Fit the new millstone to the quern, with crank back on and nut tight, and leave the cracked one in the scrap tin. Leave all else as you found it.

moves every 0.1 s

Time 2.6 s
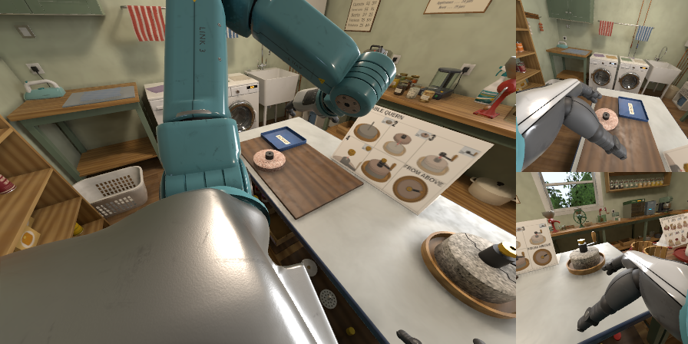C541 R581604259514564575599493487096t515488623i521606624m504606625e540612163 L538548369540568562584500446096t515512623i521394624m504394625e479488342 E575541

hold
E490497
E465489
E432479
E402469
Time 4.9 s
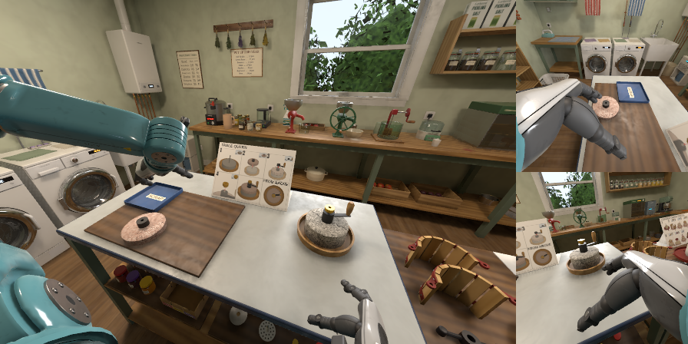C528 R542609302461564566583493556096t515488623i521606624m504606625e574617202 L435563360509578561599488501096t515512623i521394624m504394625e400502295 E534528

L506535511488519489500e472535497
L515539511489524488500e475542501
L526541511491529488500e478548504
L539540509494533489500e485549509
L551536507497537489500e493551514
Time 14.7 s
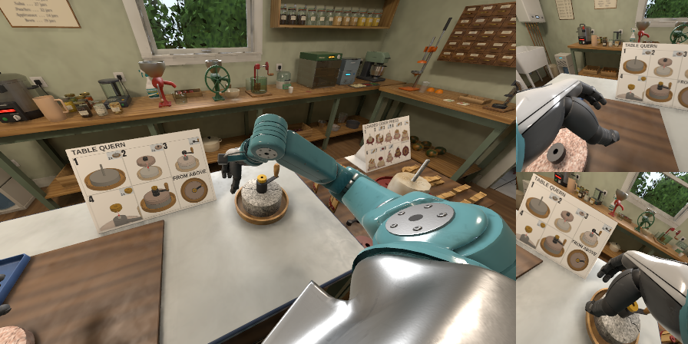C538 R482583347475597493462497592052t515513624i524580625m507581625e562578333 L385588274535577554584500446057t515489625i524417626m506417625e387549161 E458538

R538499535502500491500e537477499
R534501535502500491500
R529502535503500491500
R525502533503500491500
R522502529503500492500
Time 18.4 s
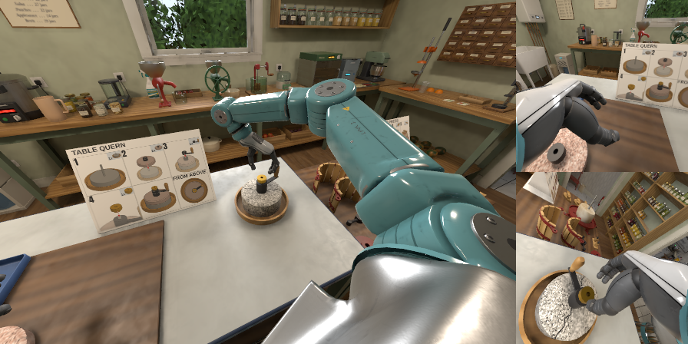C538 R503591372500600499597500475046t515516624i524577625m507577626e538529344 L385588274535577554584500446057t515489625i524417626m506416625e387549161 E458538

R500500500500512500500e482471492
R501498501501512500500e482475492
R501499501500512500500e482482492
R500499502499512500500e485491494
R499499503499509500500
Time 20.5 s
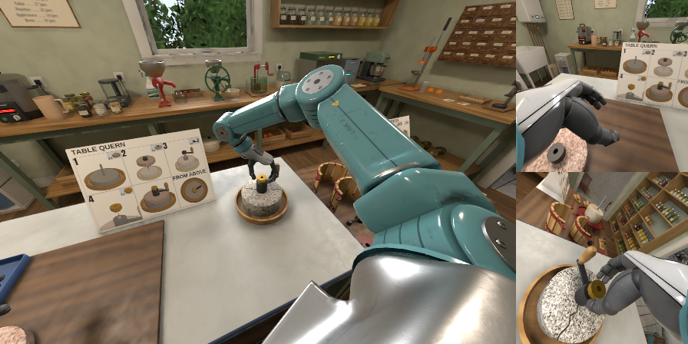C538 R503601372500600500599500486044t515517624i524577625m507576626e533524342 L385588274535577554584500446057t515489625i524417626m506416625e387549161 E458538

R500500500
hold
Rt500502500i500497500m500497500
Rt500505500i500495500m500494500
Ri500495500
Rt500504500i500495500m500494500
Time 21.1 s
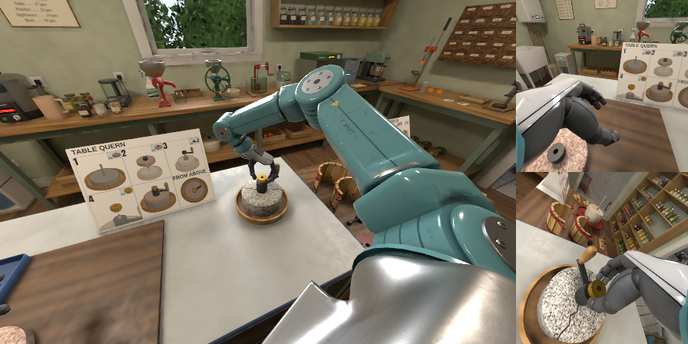C538 R503601372500600500599500486036t515521624i524572625m507571626e533524342 L385588274535577554584500446057t515489625i524417626m506416625e387549161 E458538

Rt500504500i500495500m500494500
Ri500495500m500494500
Rt500499500i500498500m500499499
Rt501509498i500496499m500495498
Rt502520495i499492497m499491496
Rt502527492i498488496m499487495
R500500500500498500500m499487495
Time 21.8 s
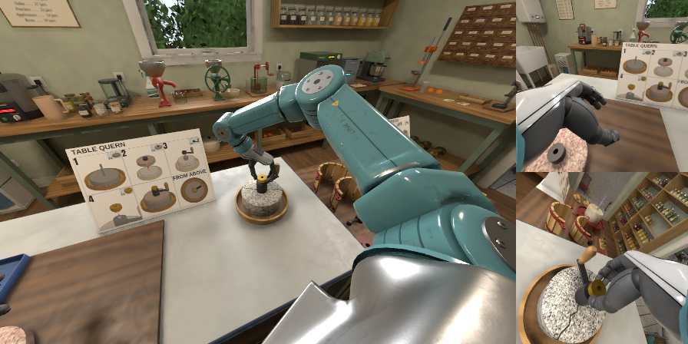C538 R503601372500600500599500486028t515524624i524568625m506567625e533524342 L385588274535577554584500446057t515489625i524417626m506416625e387549161 E458538

R500500500500489500500i499488497m500486495
R500500500500478500500e513498501
R500500500500463500500i499487497e522501503
R500500501500452501500e535503503
R500500501500447501500e541505502
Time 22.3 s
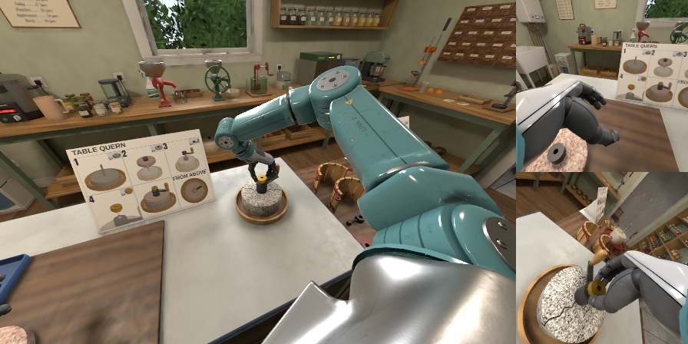C538 R503602372500600500593500536028t515524624i524567625m507567625e542524343 L385588274535577554584500446057t515489625i524417626m506416625e387549161 E458538

R500500501500447500500e545508500
R499500500500447500500e549514498
R499500500500446500500e553519495
R499500500500446501500
R500500500500446501500
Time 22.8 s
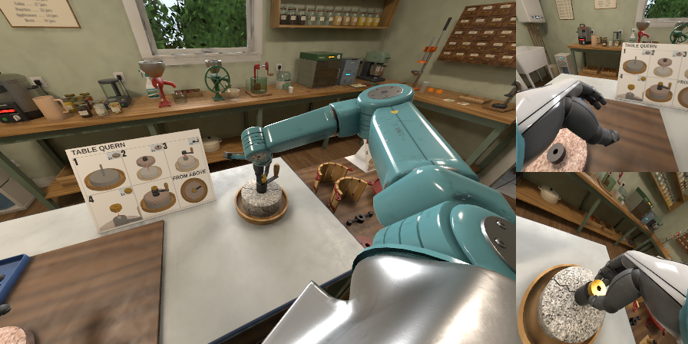C538 R503601372500600500521500598028t515524624i524567625m507567625e568531341 L385588274535577554584500446057t515489625i524417626m506416625e387549161 E458538

R499500500500446500500
R499500499500447500500
R500500499500450500500
R500501499499454500500
R500501499499458500500
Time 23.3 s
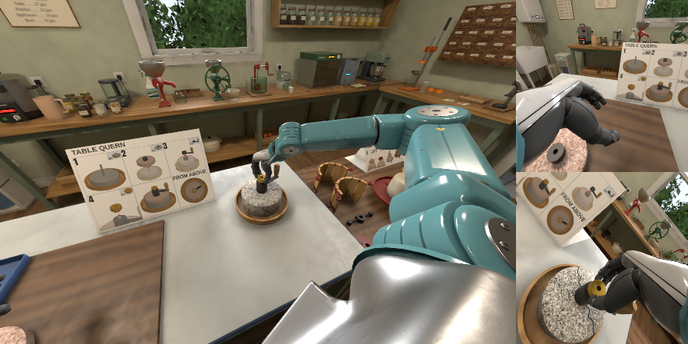C538 R503601372501600500434500575028t515524624i524567625m507567625e587538332 L385588274535577554584500446057t515489625i524417626m506416625e387549161 E458538

R500501499499461500500
R500501499500462500500
R501500499500462500500
R501500499500462500500
R500501500500461499500e482503511 Le500500499
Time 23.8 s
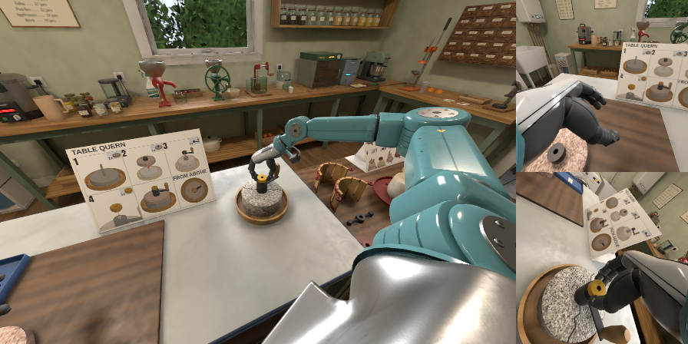C538 R503601372500600501401500515028t515524624i524567625m507567625e587538333 L385588274535577554584500446057t515489625i524417626m506416625e387549161 E458538

R500500499500456499500t504525492m499487495
R501500499499449500500
R501500500499446500500
R501500499500445500500
R501500499501446499500
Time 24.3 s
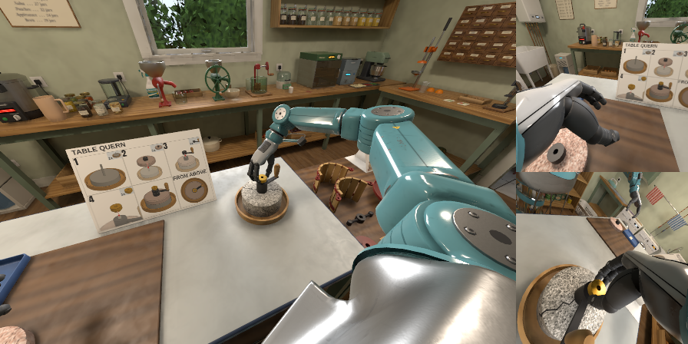C538 R503601372499600500427499432028t516525624i524568626m506567625e567541342 L385588274535577554584500446057t515489625i524417626m506416625e387549161 E458538

R501500499501446499500e444500512
R501500499500446499500
R501500500500446499500e449498502
R501500500500453499500
R501500500501462499500t501525492
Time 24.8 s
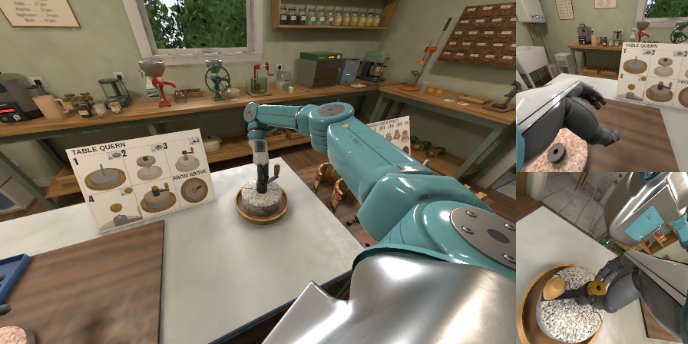C538 R503601372499600499513499401028t517524624i524568626m506567625e541541345 L385588274535577554584500446057t515489625i524417626m506416625e387549161 E458538

R501500500501476499500
hold
hold
Rt501521494i498488496m500489496
R501500501500503500500t500509498i499495499m500495499
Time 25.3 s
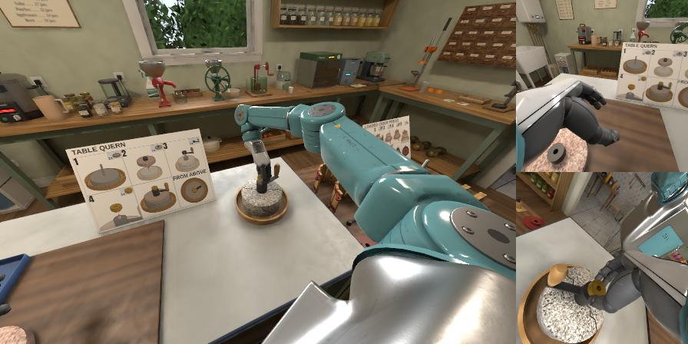C538 R503601372500600500534500406028t516524624i524567625m506567625e537541344 L385588274535577554584500446057t515489625i524417626m506416625e387549161 E458538

R501500501500512500500t500499500i500501500m500501500
R501500501501524501500e514497502
R501501501501538501500t501499500i500502500m500501500
R500500500500549500500t501499500i500502500m500501500
R500500500500554500500t501496500i500505500m500503499
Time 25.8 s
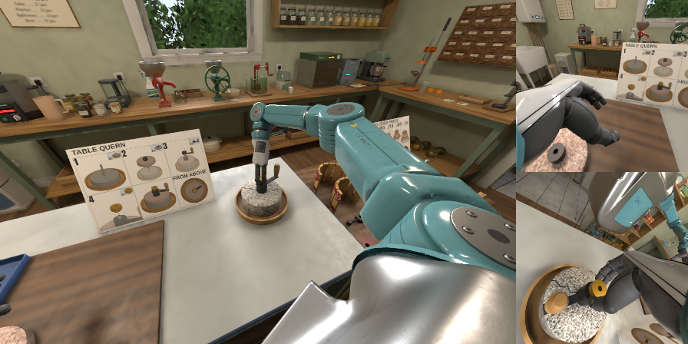C538 R503601372501600501474501403034t516522624i524570626m507570626e547541345 L385588274535577554584500446057t515489625i524417626m506416625e387549161 E458538

R500499501500555501500t500495500i500506500m500507499e556498493
R500499500500555502500t499497500m500507499
R499499500500555502500i500502500m500503500e557496483
R499499500500555501500
R500499500499555501500m500499500
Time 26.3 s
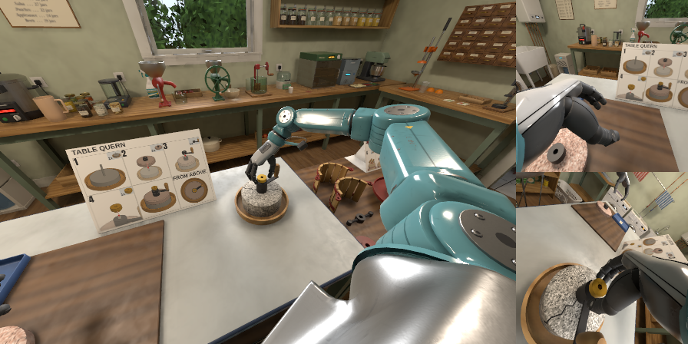C538 R504602372502600501405502468043t515518624i524576626m507576625e575539339 L385588274535577554584500446057t515489625i524417626m506416625e387549161 E458538

R500499499500550502500m500499500
R499498499500544502500
R499498499500541502500
R499499499500539501500
R499500499500539501500
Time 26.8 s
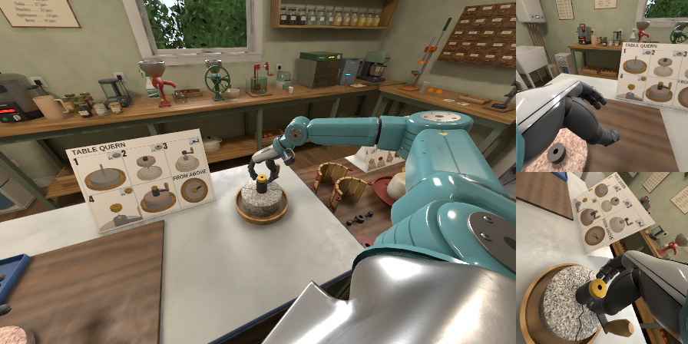C538 R504601372501600500410501544043t515518624i524576626m507576625e588540332 L385588274535577554584500446057t515489625i524417626m506416625e387549161 E458538

R499500500500540501500
R499499501501542501500
R499499501501544500500
R500499501500548500500
R500500501500552500500e467493519
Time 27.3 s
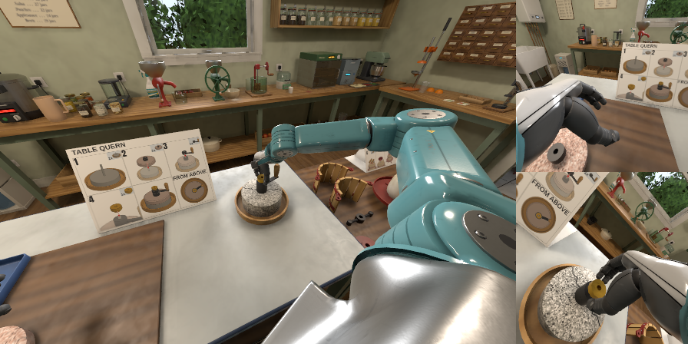C538 R503601372500600499471501596043t515518624i524576626m507576625e584540335 L385588274535577554584500446057t515489625i524417626m506416625e387549161 E458538

R500500501501554500500
R499500501501554500500
R500501500500554499500e450491517
R500500500499554499500
R500499500500555499500
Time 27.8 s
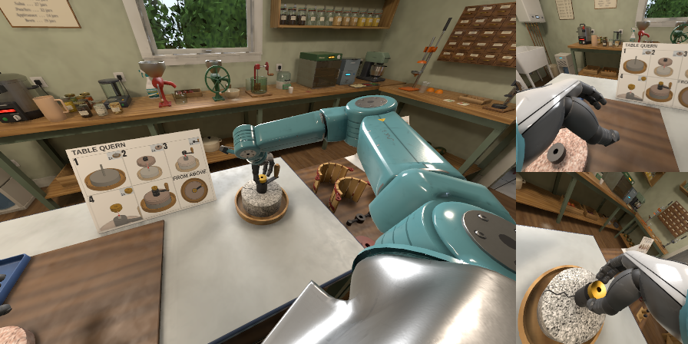C538 R503601373499600500563500577043t515518624i524576626m507576625e561536343 L385588274535577554584500446057t515489625i524417626m506416625e387549161 E458538

R500501499499555499500e457502506
R500501499499554499500e458493503
R499499500500552500500e462485500
R499499500500545500500e471487498
R500499500500535500500
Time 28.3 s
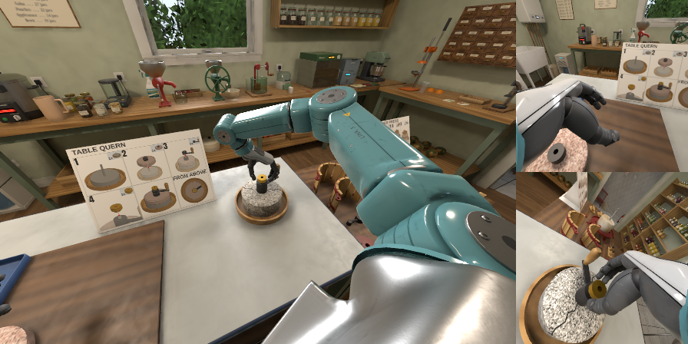C538 R503601372500600500600500497043t515518624i524576626m507576625e541533344 L385588274535577554584500446057t515489625i524417626m506416625e387549161 E458538

R501500500500520500500
R500500500500507500500
hold
R500500500
hold
hold
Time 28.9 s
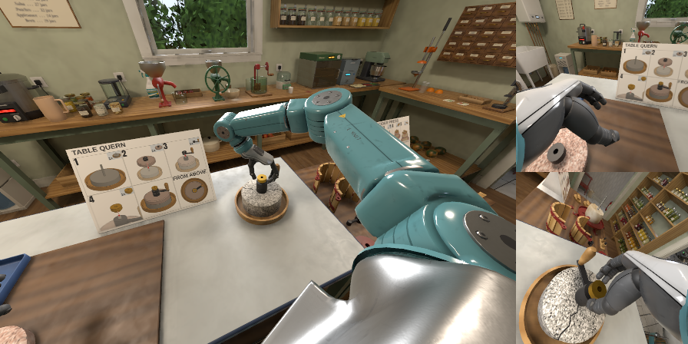C538 R503601372500600500599500486043t515518624i524576626m507576625e538534344 L385588274535577554584500446057t515489625i524417626m506416625e387549161 E458538

hold
R501500500
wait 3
Rt500505500i500494500m500495500
hold
Ri500494500m500495500
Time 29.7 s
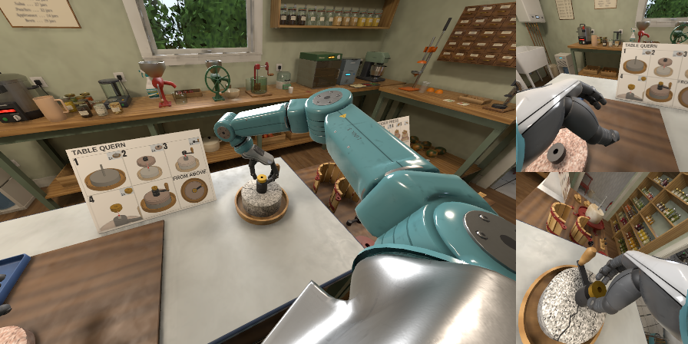C538 R504601372500600500599500486036t515521624i524571626m507572625e539534344 L385588274535577554584500446057t515489625i524417626m506416625e387549161 E458538

Rt500499500i500494500m500495500
Ri500494500m500495500
Ri500494500m500495500
Rt500503499i499497499m500499499
Rt501510498i499496498m500497498
Rt501517497i498493497m499494497
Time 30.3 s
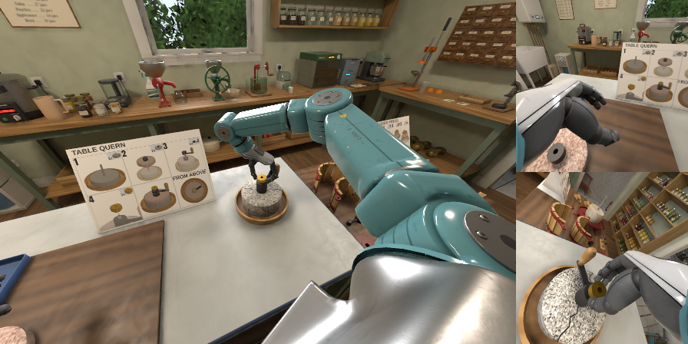C538 R504601372500600500599500486030t515522624i524565625m507567625e539534344 L385588274535577554584500446057t515489625i524417626m506416625e387549161 E458538

Rt501517497i499492498m499493498
R500500500500494500500i499491498m500492498
R500500500500484500500
R500500500500471500500e511492500
R500500500500458500500
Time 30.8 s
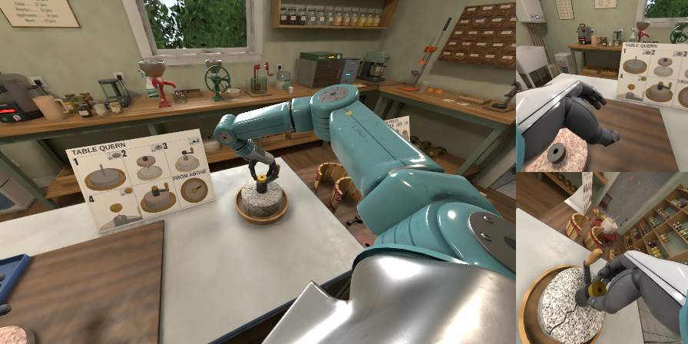C538 R504601372500600500599500517028t515523624i525565625m507566625e541532344 L385588274535577554584500446057t515489625i524417626m506416625e387549161 E458538

R500500500500449500500
R501500500500446500500e534491498
R501500500500446500500
R501501499500447500500
R501501499500447500500
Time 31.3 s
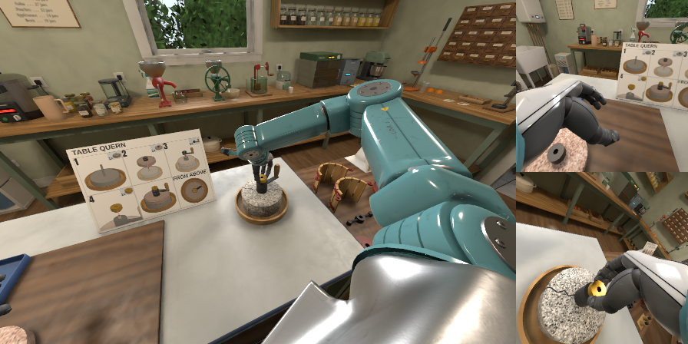C538 R503601373500600500540500591028t517522624i525565626m507566625e560529343 L385589274535577554584500446057t515489625i524417626m506416625e387549161 E458538

R501500499500446500500e554516487
R502500499500446500500
R502501500500446500500
R502501500500449500500
R503501500499453500500t498515496i498490497
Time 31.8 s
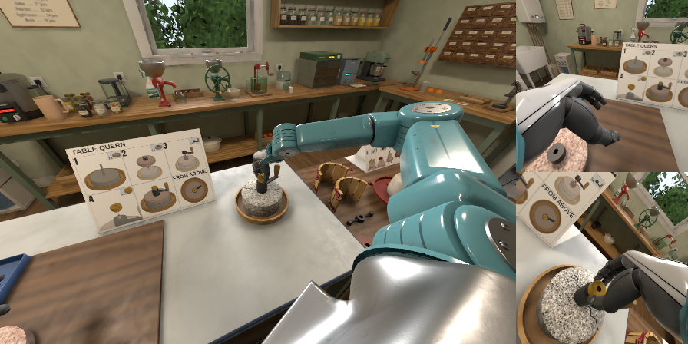C538 R503601372501600501447500585028t517523624i525566626m507567625e584536334 L385588274535577554584500446057t515489625i524417626m506416625e387549161 E458538

R503501500499456500500
R503501500499460500500
R503501501499462500500
R503501501499463500500
R503501502499462500500
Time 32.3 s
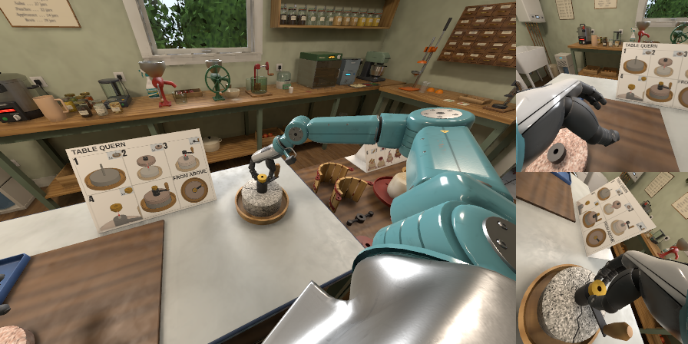C538 R503601372501600501404500528028t516524624i525566626m507568626e588538332 L385588274535577554584500446057t515489625i524417626m506416625e387549161 E458538

R503501502499461500500
R503501502499458500500t497513497
R503501502499453500500
R503501502499448500500
R502501502499446500500
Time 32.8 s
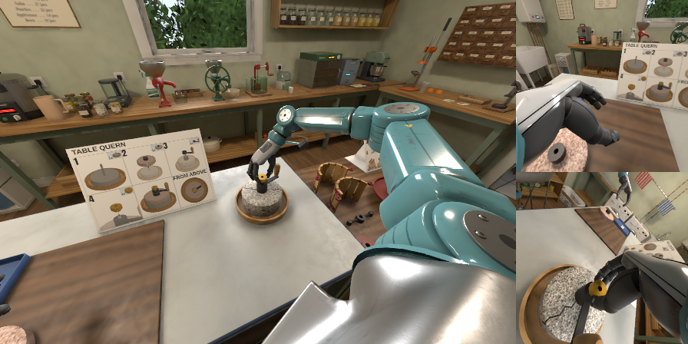C538 R504601372500600501416500445028t514525624i525567626m507568626e575538339 L385588274535577554584500446057t515489625i524417626m506416625e387549161 E458538

R502500503499446499500t499513497m499490496
R501500503500447499500
R501501502500447499500
R501501502500446499500e445499504
R500500502500450499500
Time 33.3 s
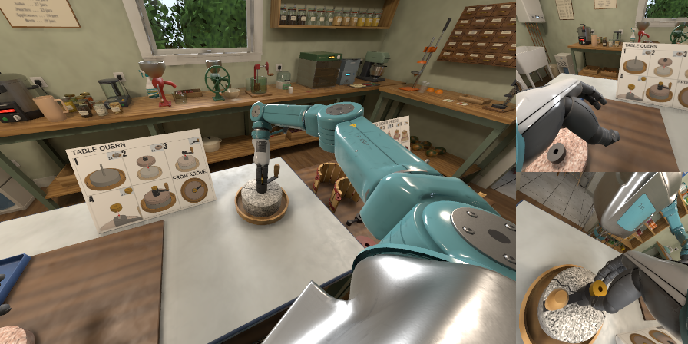C538 R504601372499600500499500400028t513524624i525566626m506568625e547541345 L385588274535577554584500446057t515489625i524417626m506416625e387549161 E458538

R500500502500458499500
R500500501500471499500t501513497
R500500501500486499500
hold
hold
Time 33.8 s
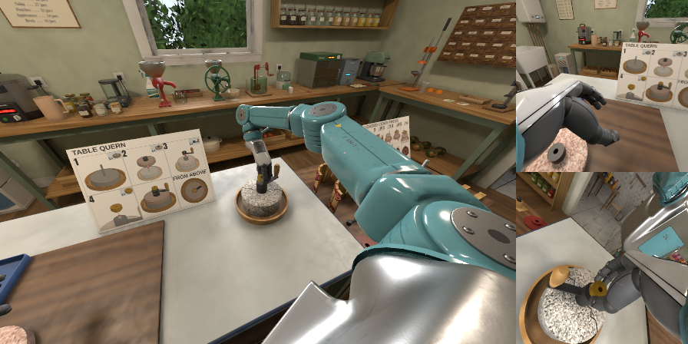C538 R504601372500600500534500406028t513524624i525565626m506568625e538540345 L385588274535577554584500446057t515489625i524417626m506416625e387549161 E458538

Rt502511498i498492498m500492498
R500500501500504500500t501504499i499497499m500497499
R500500501500513500500t500499500i500501500m500501500
R499500501500524500500t500499500m500501500e511499501
R499501501500538500500t500498500i500501500m500501500
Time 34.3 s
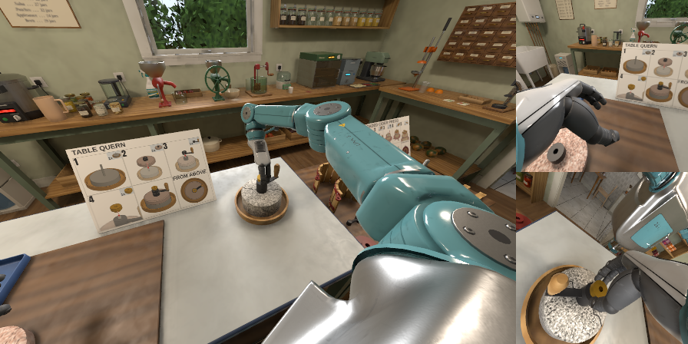C538 R504601372500600501511501401032t513523624i525568626m506571626e540540345 L385588274535577554584500446057t515489625i524417626m506416625e387549161 E458538

R499500500500548500500t500498500i500502500m500501500
R500500500500554500500t500495500i500505500m500504500e549498497
R500500501499556501500t501497500i499508499m500505499
R499499500499556501500t502498500i499507499m500504499
R499499500499555501500i499503500m500501500e555498484
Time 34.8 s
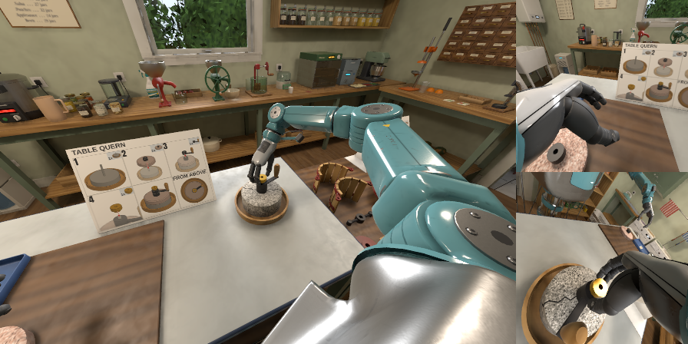C538 R504601372501600501425502434043t514519624i524577625m506576625e565540342 L385588274535577554584500446057t515489625i524417626m506416625e387549161 E458538

R500499500499555501500
R500499500499554501500i500499500
R500499500500550501500i500499500
R500499499500545501500i500499500e528499484
R499499499500541502500
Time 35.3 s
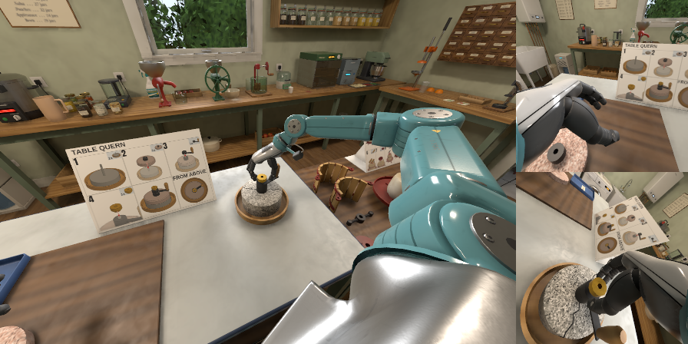C538 R504601372501600500402501518042t515518624i524576625m506576625e586539334 L385588274535577554584500446057t515489625i524417626m506416625e387549161 E458538

R499499500500539501500
R500501500500539501500
R500500500500540501500
R499499500500541501500
R499499501500544500500
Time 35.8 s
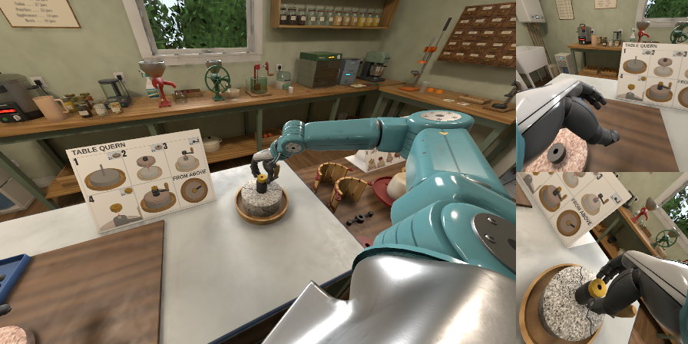C538 R504601372500600500432500574042t515518624i524575625m506576625e588540332 L385588274535577554584500446057t515489625i524417626m506416625e387549161 E458538

R499500502500548500500
R499500501501552500500e465491520
R500500501501554500500
R500499501500555500500
R500500500500555499500e450494517
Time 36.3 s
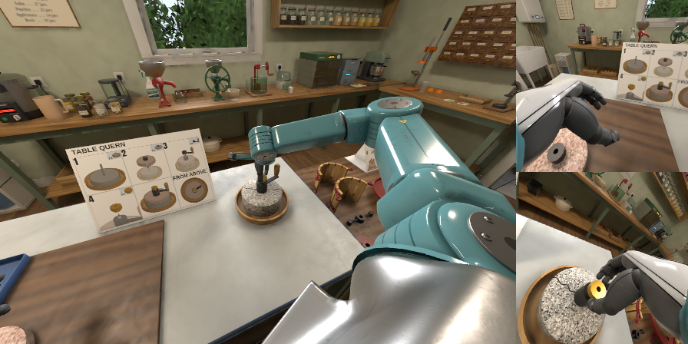C538 R504601372499600500529500596042t515518624i524575625m506576625e571536341 L385588274535577554584500446057t515489625i524417626m506416625e387549161 E458538

R500501500500554499500
R499500500500554499500
R500501499499555499500e456501506
R500501499499554499500e458494503
R500500499499552500500e464488500
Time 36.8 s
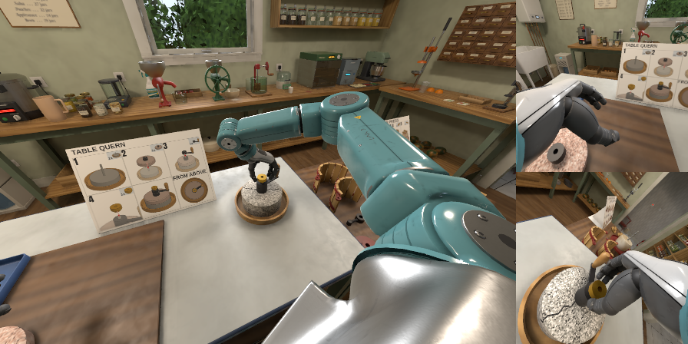C538 R504601372500600500596500529042t515518624i524575625m506576625e547535345 L385588274535577554584500446057t515489625i524417626m506416625e387549161 E458538

R499499500500545500500e471488498
R499499500500535500500
R500500500500520500500
R500500500500507500500e497498499
hold
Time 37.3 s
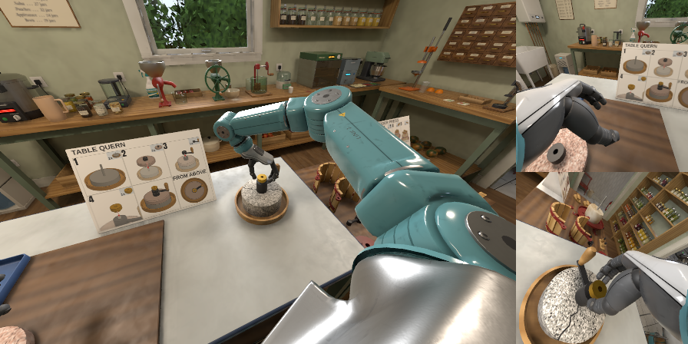C538 R503601372500600500599500485042t515518624i524575625m506576625e538533344 L385588274535577554584500446057t515489625i524417626m506416625e387549161 E458538

hold
Rt500502501i500497500m500497500
Rt500504501i500495500m500495500
Rt500504500i500495500m500495500
Rt500505500i500495500m500495500
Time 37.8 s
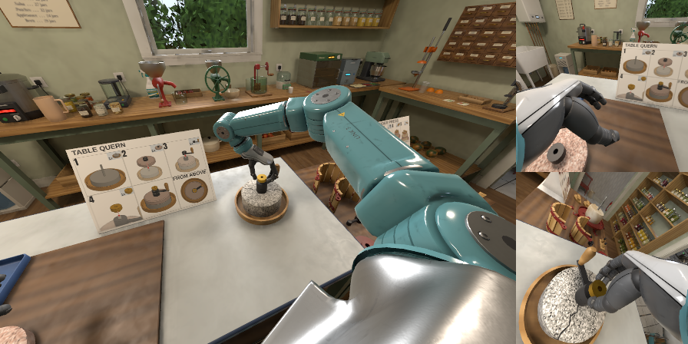C538 R503601372500600500599500486033t515522625i524570625m506571625e538533344 L385588274535577554584500446057t515489625i524417626m506416625e387549161 E458538

Rt500505500i500495500m500495500
Rt500500499i500495500m500495500
Rt500503499i500498499m500498499
Rt501511498i499496499m500496498
Rt501518496i499494498m500494497
Rt501519495i499493498m500492497
R500500500500499500500i499492498m500491497
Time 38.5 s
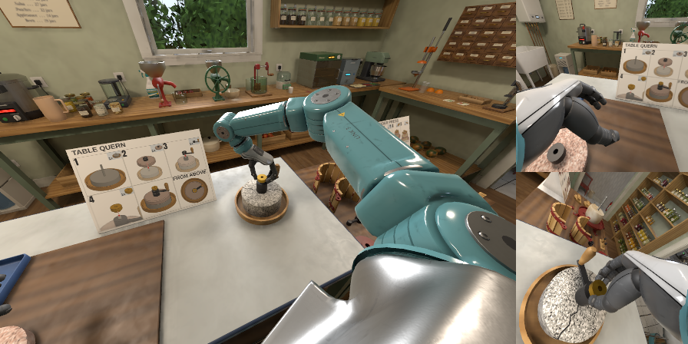C538 R503601372500600500599500486028t515525624i524567625m506568625e538533344 L385589274535577554584500446057t515489625i524417626m506416625e387549161 E458538

R501500500500490500500t501517496
R501499500500478500500
R501499501500463500500
R501500501500452500500
R501500500500447500500e531489499
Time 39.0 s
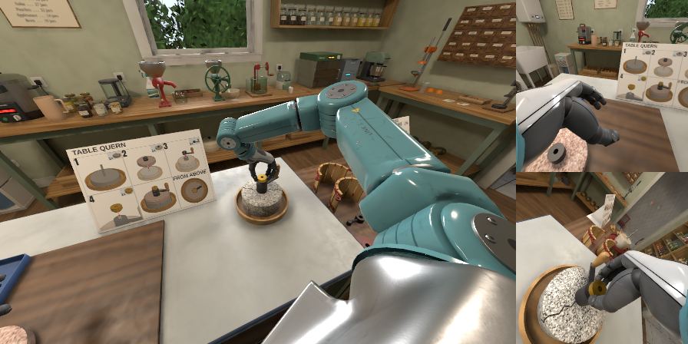C538 R503601372500600500590500545028t516524624i524567625m506568625e545530344 L385589274535577554584500446057t515489625i524417626m506416625e387549161 E458538

R501499500500446500500
R501500500500446500500
R501500500500446500500e549510493
R501500500500446500500
R501500501500446500500
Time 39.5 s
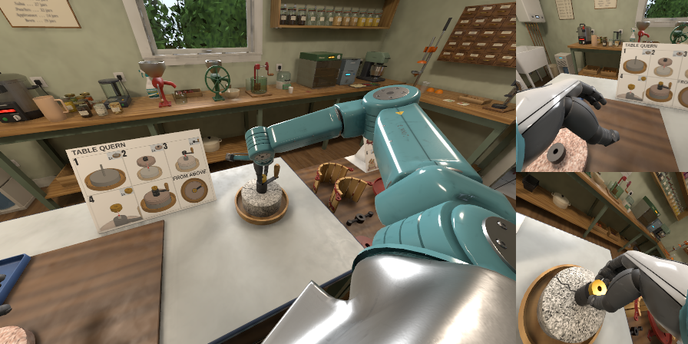C538 R503601372501600500511500599028t516524624i524567625m506568625e568531341 L385588274535577554584500446057t515489625i524417626m506416625e387549161 E458538

R501500501500446501500
R501500501500447501500
R501500501500451501500
R502500500500454500500
R502500501500457500500
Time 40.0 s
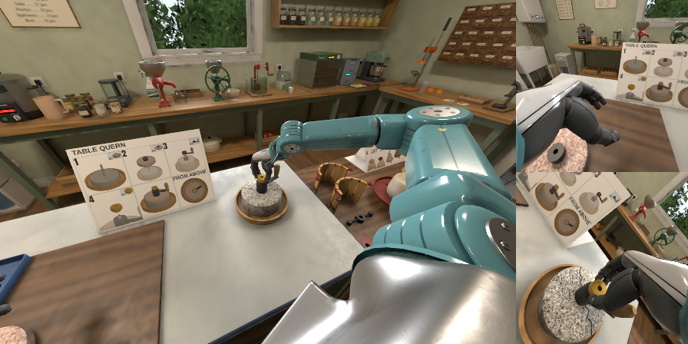C538 R503601372501600500429501570028t516525624i524568625m506568625e587538332 L385588274535577554584500446057t515489625i524417626m506416625e387549161 E458538

R501500501500461501500
R501500501499463501500t498517496i499491498
R501500502499463500500
R501500502500461500500
R501500502500460500500e482504511
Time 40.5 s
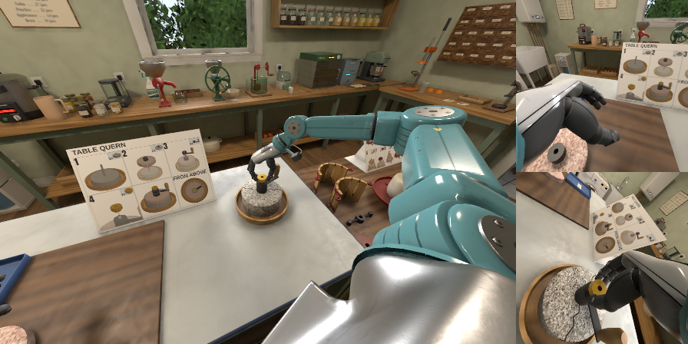C538 R503601372501600501401501514028t516525625i524568625m506568625e586538333 L385588274535577554584500446057t515489625i524417626m506416625e387549161 E458538

R501500502499455500500
R501500502499449500500
R500500502499446501500
R500500501499446500500
R500500501500446500500e444500515
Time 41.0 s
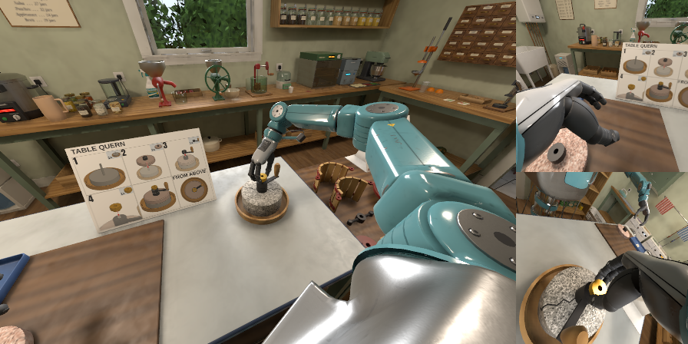C538 R504600372500600501436500423028t515525624i524568626m506569625e566539342 L385587274535577554584500446057t515489625i524417626m506416625e387549161 E458538

R500500501500446500500
R500500501500446499500e442499507
R499500501500447499500
R499500501500454499500
R499500501500463499500
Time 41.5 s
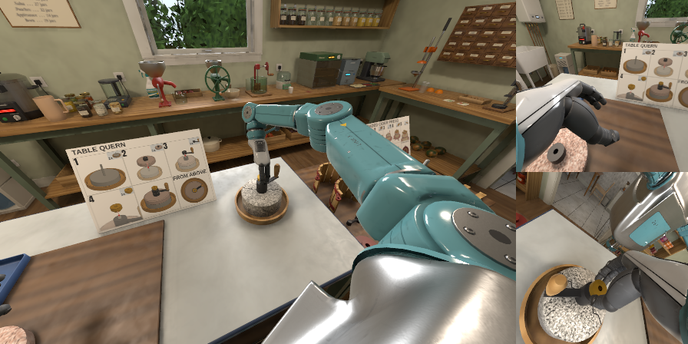C538 R504601372499600500521500402028t514525624i524568626m506569625e541540345 L385588274535577554584500446057t515489625i524417626m506416625e387549161 E458538

R500500500500478499500
R500500500500492499500
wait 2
R499500500500500500500
Rt501513496i499493498m500492497
Rt500505499i500497499m500497499
